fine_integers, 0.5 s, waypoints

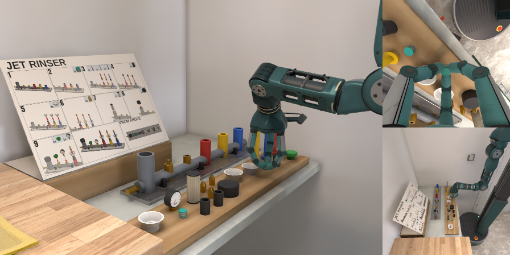R 360 38 47, 0 0 -100, -62 79 0, 11, tips 0 -14 151, 12 7 151, -12 7 151. Base. Camera -339 673 382, 84 -48 -25, -50 -87 0
35977,3804,4698,-10257,29690,-19,1107,0,-1424,15069,1177,680,15089,-1184,684,15091,0,0,0

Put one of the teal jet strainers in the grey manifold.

51980,8865,9813,-10108,29660,-287,2527,0,1275,13370,-2126,-1222,12286,2116,-1217,12291,7,0,1
